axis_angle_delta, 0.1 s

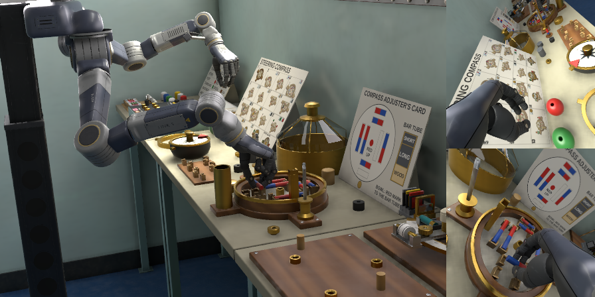R 429 -550 62, 0 0 -100, 100 0 0, 7, tips 15 36 124, 23 57 125, 6 58 125, -10 43 56, -22 42 50. L 572 188 194, 0 0 -100, -34 94 0, 16, tips 15 -31 125, 24 -62 125, 6 -62 125, -10 -40 66, -22 -39 59. Base. Camera -78 -2046 588, 26 93 -26, 96 -29 -6

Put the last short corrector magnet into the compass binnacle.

right position: 0.0 0.1 0.0; rotation: -0.72 -0.68 -0.11 0.4; gripper: 0.0; thumb: 0.2 1.9 -0.8; index: -0.2 -1.0 -0.3; middle: 0.0 -0.8 -0.4; ring: 0.0 -0.1 0.1; little: 0.0 0.0 0.1
left position: 0.0 0.0 0.0; gripper: 1.6; thumb: 0.0 0.0 0.0; index: 0.0 0.0 0.0; middle: 0.0 0.1 0.0; ring: 0.0 0.0 -0.1; little: 0.0 0.0 0.0
base: 0.0 0.0 0.0
